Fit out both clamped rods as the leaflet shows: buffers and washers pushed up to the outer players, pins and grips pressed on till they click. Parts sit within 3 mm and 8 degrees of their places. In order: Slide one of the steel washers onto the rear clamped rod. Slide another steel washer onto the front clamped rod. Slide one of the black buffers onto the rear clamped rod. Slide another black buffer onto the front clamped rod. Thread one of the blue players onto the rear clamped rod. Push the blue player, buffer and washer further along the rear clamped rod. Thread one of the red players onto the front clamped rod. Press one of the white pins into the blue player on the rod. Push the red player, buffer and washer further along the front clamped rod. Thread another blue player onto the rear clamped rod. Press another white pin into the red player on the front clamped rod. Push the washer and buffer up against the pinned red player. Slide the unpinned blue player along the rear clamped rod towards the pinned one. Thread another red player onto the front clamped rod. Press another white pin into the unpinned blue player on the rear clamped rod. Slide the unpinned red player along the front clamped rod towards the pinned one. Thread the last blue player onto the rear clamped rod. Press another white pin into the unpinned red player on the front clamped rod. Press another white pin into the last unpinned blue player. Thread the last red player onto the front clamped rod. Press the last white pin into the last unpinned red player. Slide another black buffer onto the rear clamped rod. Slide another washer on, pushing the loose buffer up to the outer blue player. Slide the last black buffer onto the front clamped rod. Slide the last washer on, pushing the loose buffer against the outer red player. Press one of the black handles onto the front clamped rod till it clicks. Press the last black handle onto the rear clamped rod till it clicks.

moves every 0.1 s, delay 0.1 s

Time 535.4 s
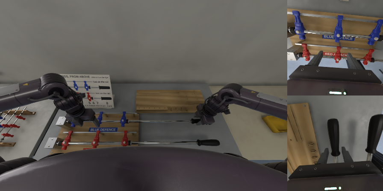C556 R590651308500600500501500400043e633551255 L428638294501599485600499501080e376545258 E500556

R512465504500500500540
R511474504500500500540
R508484503500500500540
R505492502500500500533
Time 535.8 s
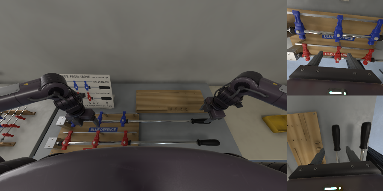C556 R595638310500600500501500400084e634550251 L428638294501599485600499501080e376545258 E500556

hold
hold
hold
hold
hold
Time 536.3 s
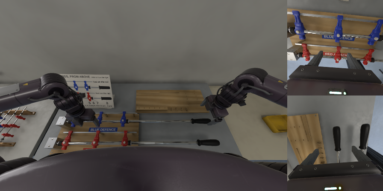C556 R596637310500600500501500400110e634550251 L428638294501599485600499501080e376545258 E500556

R499500500
hold
hold
hold
hold
